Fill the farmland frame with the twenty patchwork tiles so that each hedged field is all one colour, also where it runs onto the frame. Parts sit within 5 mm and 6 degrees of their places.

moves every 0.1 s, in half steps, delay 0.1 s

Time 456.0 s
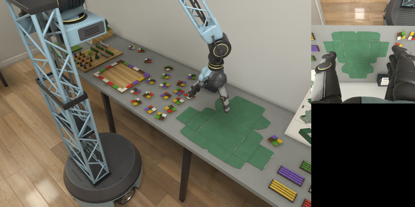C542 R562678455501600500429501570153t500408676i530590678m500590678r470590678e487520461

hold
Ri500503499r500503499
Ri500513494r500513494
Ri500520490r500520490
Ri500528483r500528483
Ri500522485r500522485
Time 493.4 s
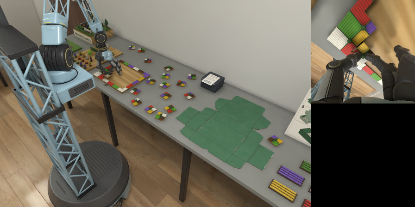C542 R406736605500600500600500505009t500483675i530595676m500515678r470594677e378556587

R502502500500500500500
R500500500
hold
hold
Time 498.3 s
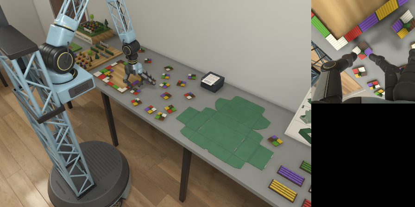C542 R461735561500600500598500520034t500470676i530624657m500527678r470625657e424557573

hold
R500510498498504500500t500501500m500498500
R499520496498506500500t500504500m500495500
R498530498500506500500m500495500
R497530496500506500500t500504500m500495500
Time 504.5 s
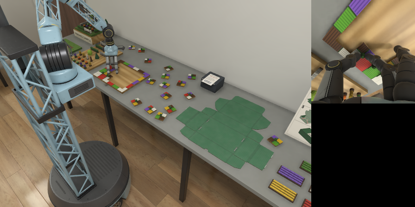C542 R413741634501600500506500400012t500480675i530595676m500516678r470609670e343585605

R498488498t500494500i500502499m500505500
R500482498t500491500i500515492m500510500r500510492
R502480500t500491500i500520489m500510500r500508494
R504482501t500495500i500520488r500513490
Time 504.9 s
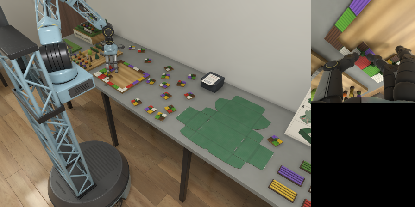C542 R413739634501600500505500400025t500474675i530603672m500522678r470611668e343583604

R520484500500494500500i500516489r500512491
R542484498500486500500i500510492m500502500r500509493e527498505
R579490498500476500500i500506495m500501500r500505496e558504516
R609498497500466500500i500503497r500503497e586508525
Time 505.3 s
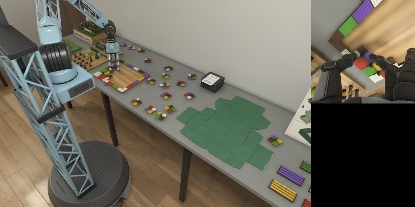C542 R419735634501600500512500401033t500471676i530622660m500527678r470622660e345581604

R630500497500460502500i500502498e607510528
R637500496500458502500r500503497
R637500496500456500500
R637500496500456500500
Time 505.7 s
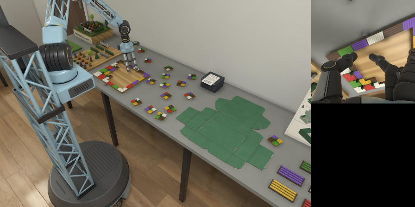C542 R445735634500600500540500408033t500471676i530624657m500527678r470621660e365584609

R637500496502458500500e611520506
R640500497502458500500e610524502
R640500497502456500500e609528499
R640500497502456500500
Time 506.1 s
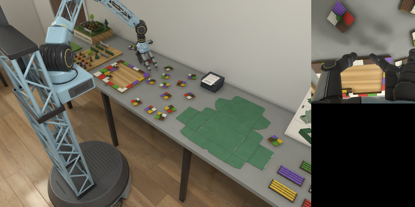C542 R470735633500600500563500423033t500471676i530624657m500527678r470622659e389588611

R639500495502458500500
R637498496502458500500
R631500497502460500500
R619500497502462498500e588538482
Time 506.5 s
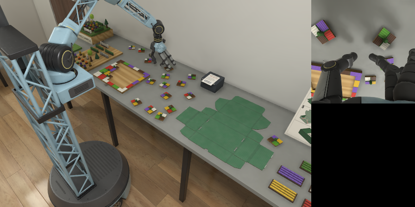C542 R503735632499600500586501450033t500471676i530624657m500527678r470622659e412595608

R591500498500472498500e565534486
R561500499502482498500e545524490
R531500501502490500500
hold
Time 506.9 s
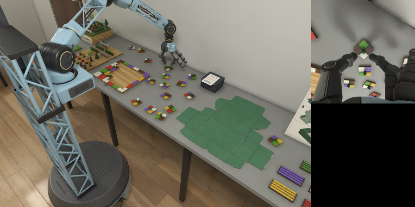C542 R520735632500600500594500467033t500471676i530624657m500527678r470622659e427602605

hold
R498500500
hold
hold
hold
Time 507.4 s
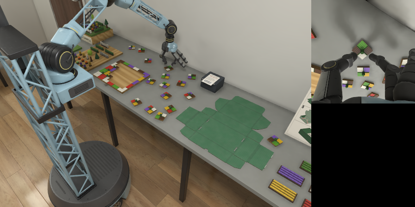C542 R521735632500600500595500467033t500471676i530624657m500527678r470622659e429603605

R498510500500498500500t500501500m500498500r500503498
R498520500500496498500t500504500m500495500
R498530500500496498500m500495500
R498530500500496500500t500504501m500495500
R498524500t500504501m500495500
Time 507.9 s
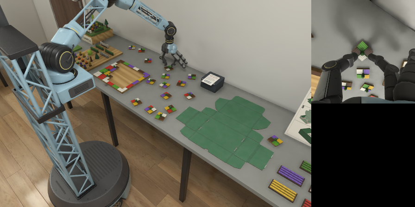C542 R520739632500600500595500469027t500473675i530624657m500524678r470624657e429604605

R500516500t500504500m500495500
Rt500506500m500495500
R500504498t500506500m500495500
Rm500495500
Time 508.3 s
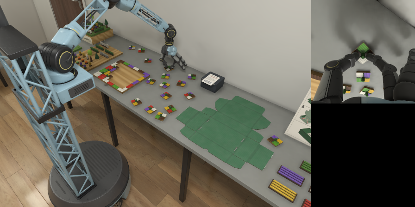C542 R520742632500600500596500470017t500478676i530624657m500518678r470624657e430606605

Rt500506500m500494500
R500502500t500506500m500499500
R500498500t500503499i500499501m500495498r500499501
R500490500t500505497i500495505m500491496r500495505
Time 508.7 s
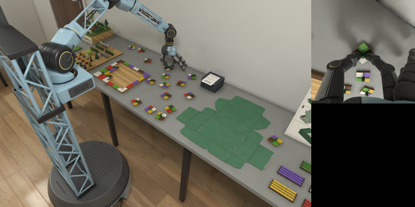C542 R520742632500600500596500470011t500482677i530624657m500516679r470624657e430606605

R496480499500502500500t500507496i500493506m500486494r500493506
R476466502500508500500i500493506r500493506
R452462507500516500500t500508497i500492506m500487495r500492506
R417472513500530498500i500492506r500492506e422462520
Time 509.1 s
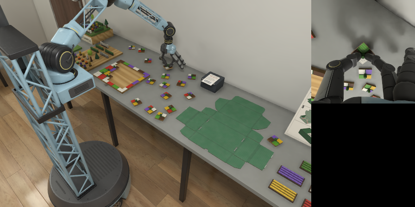C542 R517738633500600500594500467009t500482676i530618663m500515678r470618663e428603605

R387488516500540500500i500492506r500492506e401466526
R367498518498546500500i500492505r500492505
R361500519498550500500i500493505r500492505
R359500517498552500500
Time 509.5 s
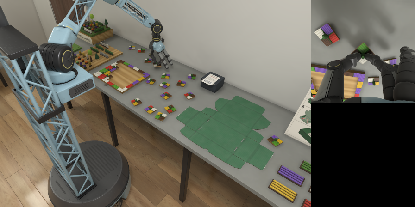C542 R494735636500600500581500441009t500482676i530608670m500514678r470608670e410595609

R357500520498552500500i500496502r500494503e379478514
R357500520500550500500i500501499e376484510
R357500520500550500500r500495502e377488504
R359498517498550500500i500498501r500495502e380490497
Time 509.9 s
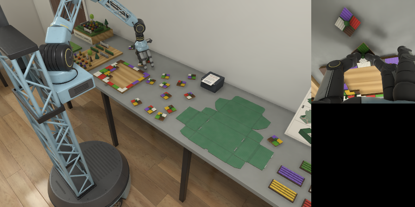C542 R468735639501600500557500418009t500482676i530604673m500514678r470601673e385590612

R361500519498550502500e381492493
R365502518500548502500r500496502e386496488
R375502516500546500500
R402504511498536500500i500498501
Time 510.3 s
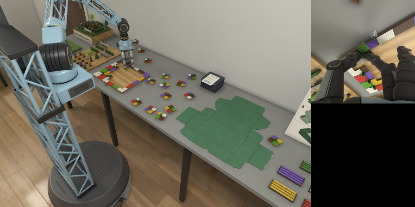C542 R435735643500600501520500402009t500482676i530602673m500514678r470596676e360588611

R434506508498524500500
R469508506500512502500
R488506502i500498501
hold
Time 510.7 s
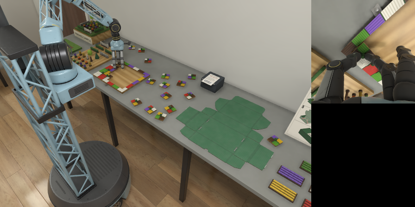C542 R423737645500600500505500400009t500482676i530601674m500514678r470595676e347588608

hold
hold
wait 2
R500502500
R500506500
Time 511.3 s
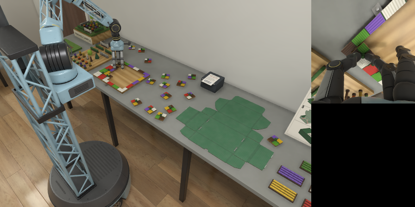C542 R423737645500600500505500400009t500482676i530600675m500514678r470595676e348588608

R500514500
R500516500
R500516500
R500512500
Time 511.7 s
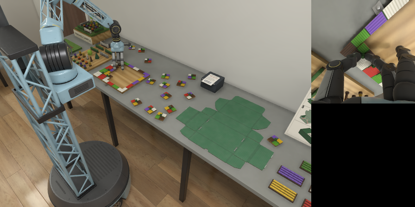C542 R423740645500600500505500400009t500482676i530600675m500514678r470595676e348590609

R498510500
R496506503
R496502503
hold
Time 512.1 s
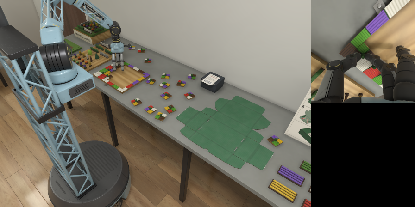C542 R423741645500600500505500400009t500483676i530600675m500515678r470595676e349591610

hold
Rt500504499m500493498
R498500500t500499500m500499500
Rm500501500
Rt500499500
R500498500t500499500m500501500
R500494500t500498500m500501500
R500486500t500495500i500502499m500505500r500502499
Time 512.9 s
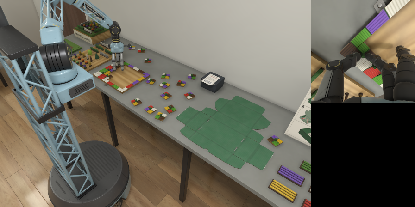C542 R422741645500600500505500400013t500481676i530600675m500517679r470595676e348591610

R500480500t500492500i500513492m500509499r500516492
R500480500t500490500i500515490m500510500r500520489e489494494
R498484498500498500500t500493500i500515490m500507500r500518489e487494494
R491486494500488500500i500514490r500511492e492486491
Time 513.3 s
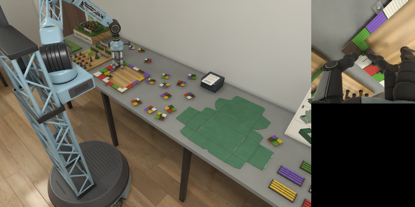C542 R422737645500600500505500400030t500473676i530611667m500526678r470611668e347589609

R486484488500474500500i500510492r500509492
R470490479500454500500i500506495r500508493
R460496481500436500500i500504496r500507494
R477500508498422500500
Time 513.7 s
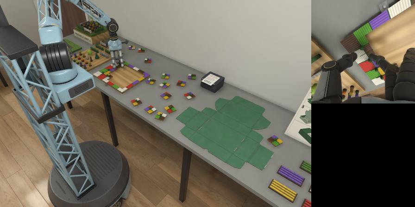C542 R418735642500600501529500404034t500470676i530622660m500528678r470622659e346584606

R507500541498416500500i500503497e532498506
R531500559500414500500i500504496e546510516
R537500558500414502500e554510517
R541498556500414502500
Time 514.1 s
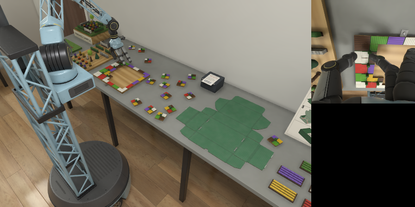C542 R419735651500600500578500438034t500470676i530622660m500528678r470625657e352582606

R542500555500414502500
R542500555500414500500
R542500555502414500500
R542500555502414502500e561514511
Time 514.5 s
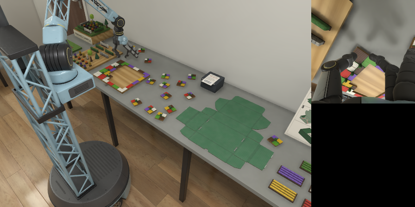C542 R428735662500600499600500496034t500470676i530622659m500528678r470625657e365584609

R544500555502416502500
R544500553500416500500
R544500553500414500500
R544500553502414502500
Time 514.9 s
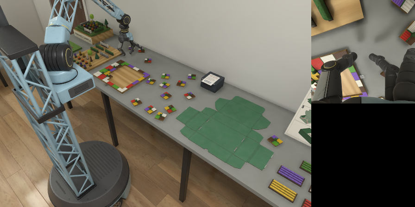C542 R437735674500600499584500555034t500470676i530622659m500528678r470625657e378588611

R544500553502414502500
R544500553500414502500e562528505
R542500553500414500500e556534508
R544500553502414502500e558536506
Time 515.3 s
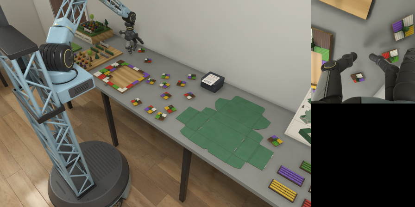C542 R445735683500600499543501590034t500470676i530622659m500528678r470625657e392593612

R544500553502414502500e562538503
R546500553502416502500e564542503
R544500553502416500500
R543500549502420500500
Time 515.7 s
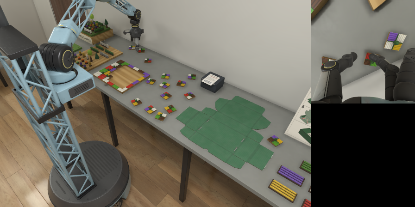C542 R455735696500600499475501597034t500470676i530622659m500528678r470625657e404601614

R539500546502426500500
R528502533500444502500
R518502523500462500500
R508502513502482500500
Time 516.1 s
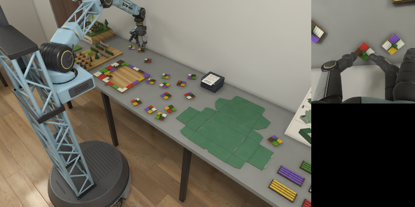C542 R462735704500600499433500574034t500470676i530622659m500528678r470625657e415611614

R503502504502494500500
R502500500
hold
hold
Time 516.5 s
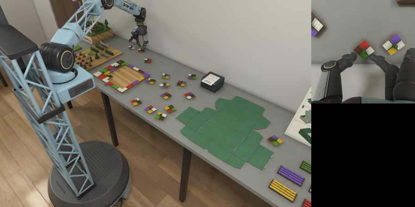C542 R463735705500600500429500570034t500470676i530622659m500528678r470625657e416614614

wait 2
R498508500t500504500i500503497m500496500
R496518501t500505500m500494500
R494528501t500505500
R496528501t500505500m500494500
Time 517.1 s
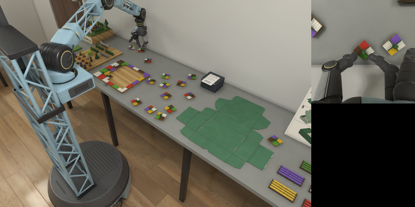C542 R463737705500600500429500571029t500473676i530621660m500525678r470625657e416615614

R498522500t500505500m500494500
R500516500t500505500m500494500
R500508500t500505500m500494500
Rt500505500m500494500
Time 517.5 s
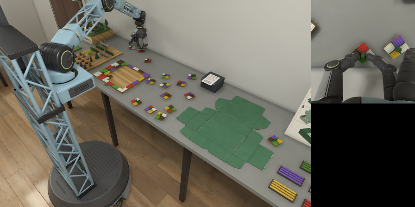C542 R462742706500600500429500571017t500478676i530621660m500518678r470625657e416618615

Rt500505500m500494500
Rt500501499m500497499
R500500500t500504498i500502498m500493497r500497502
R500498500t500507497i500498502m500489495r500493506
R500488498500502500500t500508497i500494505m500488495r500493506
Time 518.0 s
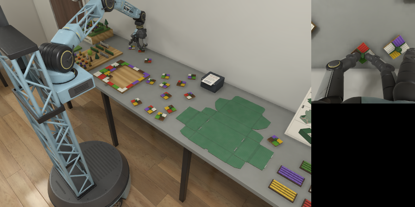C542 R462742706500600500429500571011t500481676i530621660m500514679r470624657e416618615

R499478496500504500500t500509497i500492506m500488495r500492506
R498466486500512500500i500492506r500492506
R495464470500526500500t500508497i500494504r500492506
R490472445500546500500i500494504r500492505e469430487
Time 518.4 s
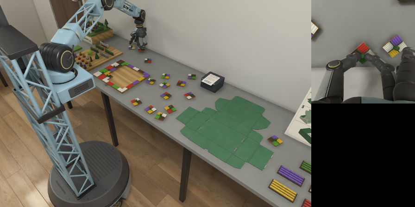C542 R462739705500600500432500573009t500482676i530613667m500514678r470615665e415614614

R484486422500564500500i500494503r500492505
R481496408498576500500i500494503r500492505
R480498402498584500500i500495503r500492505
R480498400498586500500i500493504r500492504
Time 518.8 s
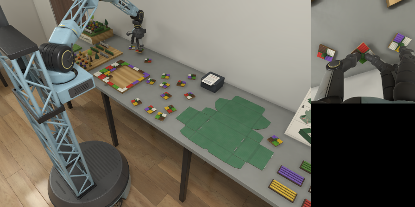C542 R459735690500600500468500595009t500482676i530605671m500514678r470605671e409598611

R480498400498586498500
R480498400498586500500e450450485
R480500400498586500500r500497501
R478500400498586500500
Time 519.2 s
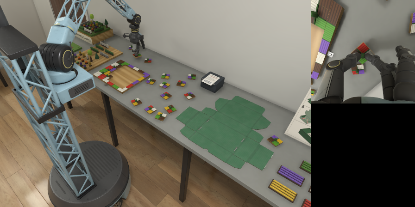C542 R455735670500600500530500595009t500482676i530599675m500514678r470597675e400586607

R478498400498586500500
R480498400498584500500
R480498400498584500500e461470487
R480500400498586500500
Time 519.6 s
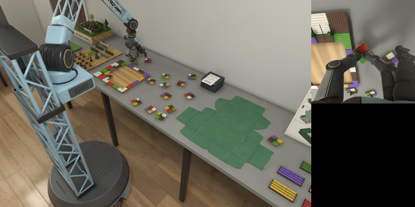C542 R451735649500600501580500560009t500482676i530598675m500514678r470595676e392577603

R478500400498586498500
R480500400498586500500
R480500400498584500500e476480488
R480500400498584500500e477482488
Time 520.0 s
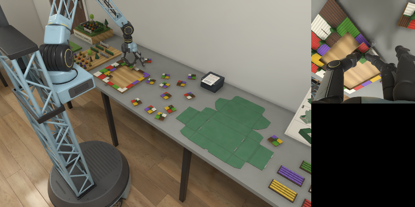C542 R447735628500600500600500502009t500482676i530598675m500514678r470595676e386571600

R478500402498586500500e481482487
R480500400498586500500e490482488
R480498400498586500500e494482487
R480498400498584500500e499484486
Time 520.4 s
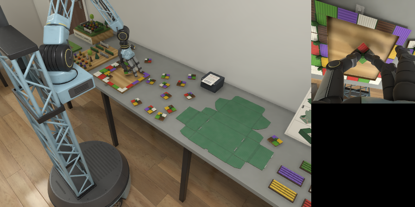C542 R442735607500600500582500443009t500482676i530598675m500514678r470595676e384567597

R478500400498584500500e504486487
R481502406498580498500e510488488
R485502415500572498500e515490491
R488504435500554500500e514498498
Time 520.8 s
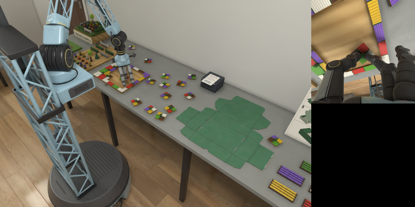C542 R438735587500600500535500406009t500482676i530598675m500514678r470595676e385563593

R492506457498536500500e513504502
R494508479498518500500e507506503
R497506492
hold
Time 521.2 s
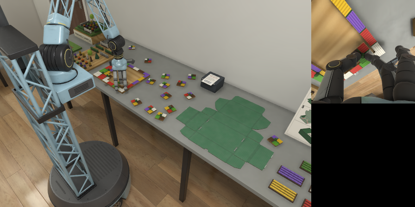C542 R436736577500600500506500400009t500482676i530598675m500514678r470595676e388563593

R502500500500500500500
hold
hold
hold
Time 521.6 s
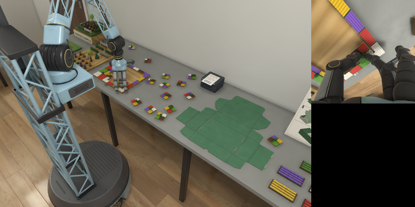C542 R436736576500600500505500400009t500482676i530598675m500514678r470595676e388563593

R500506498
R501512496
R502518498
R502518500
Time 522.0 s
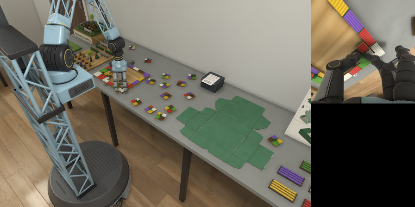C542 R436737576500600500505500400009t500482676i530598675m500514678r470595676e389565594

R500516500
R500512498
R499508496
R501504492
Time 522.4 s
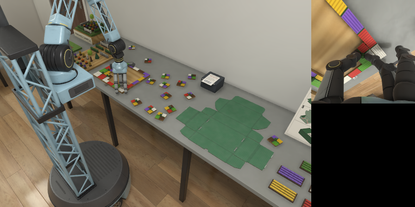C542 R437741576500600500505500400009t500482676i530598675m500514678r470595676e391568596

hold
R501502496
hold
hold
Rt500504499m500494498
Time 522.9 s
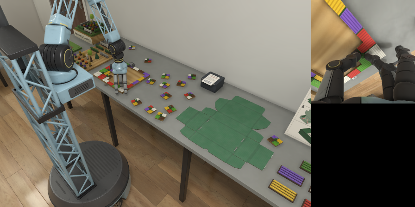C542 R437741575500600500505500400009t500481676i530598675m500514678r470595676e391568597

R500500498t500501500m500500501
Rt500499500m500501500
hold
R502498498t500499499m500501499
R502494498t500499500m500502500
R500488498t500495500i500502499m500505500r500502499
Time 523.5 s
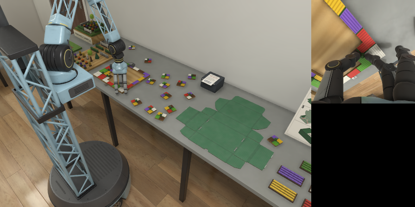C542 R437741575500600500505500400013t500479676i530598675m500515678r470595676e391568597

R500482500t500491500i500514492m500510500r500515492
R500480500t500489500i500519487m500511500r500517491
R504484499500498500500t500494500i500518487r500516490
R521484492500488500500t500498500i500512491r500515489
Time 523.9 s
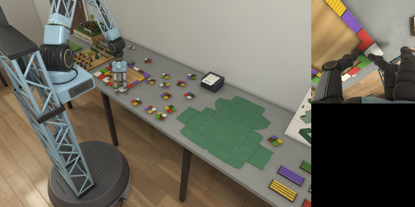C542 R437737575500600500505500400031t500470676i530612667m500525678r470609669e390565594

R542484486500478500500i500509493r500513490e521496492
R577490474500460500500e550508497
R603498465500444500500r500505496e577518498
R624502455500436502500i500502498e596520493
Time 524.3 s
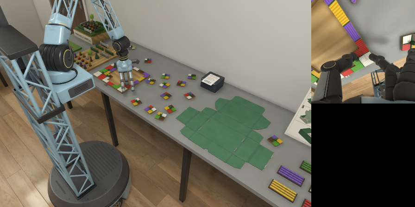C542 R448735571501600500527500404035t500469676i530623658m500527678r470623658e395564592

R630500454500432500500i500501499e603524484
R632500454500430500500e602522478
R632498454500428500500e601522472
R634500452500428500500e598524466
